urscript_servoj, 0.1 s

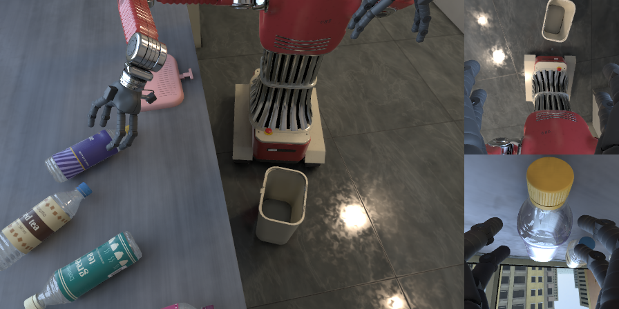R joints 145 63 -118 87 -114 78 160, 700 -574 818, 44 -49 -75, 73 68 -2, 80, tips 18 -49 146, 18 47 147, -18 47 147, -18 -47 147. L joints 163 17 -105 68 -44 109 -37, 537 86 1044, 0 0 -100, 0 -100 0, 126, tips 18 74 147, 18 -74 147, -18 -74 147, -18 74 147. Torso joints 126. Camera 1195 -260 1479, -56 1 -83, -3 100 3
servoj([2.5315, 1.0956, -2.0664, 1.5120, -1.9952, 1.3586, 2.7991]) # right
rq_move(94) # right
set_thumb([0.018, -0.049, 0.146]) # right
set_index([0.018, 0.047, 0.147]) # right
set_middle([-0.018, 0.047, 0.147]) # right
set_ring([-0.018, -0.047, 0.147]) # right
servoj([2.8531, 0.2883, -1.8316, 1.1930, -0.7709, 1.9046, -0.6430]) # left
rq_move(0) # left
set_thumb([0.018, 0.074, 0.147]) # left
set_index([0.018, -0.074, 0.147]) # left
set_middle([-0.018, -0.074, 0.147]) # left
set_ring([-0.018, 0.074, 0.147]) # left
set_torso([0.126])

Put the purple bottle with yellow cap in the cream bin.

servoj([2.4799, 1.0970, -2.0771, 1.5336, -2.1062, 1.3169, 2.9067]) # right
rq_move(105) # right
set_thumb([0.018, -0.046, 0.147]) # right
set_index([0.018, 0.041, 0.147]) # right
set_middle([-0.018, 0.041, 0.147]) # right
set_ring([-0.018, -0.041, 0.147]) # right
servoj([2.8510, 0.2890, -1.8323, 1.1957, -0.7712, 1.9024, -0.6426]) # left
set_torso([0.127])
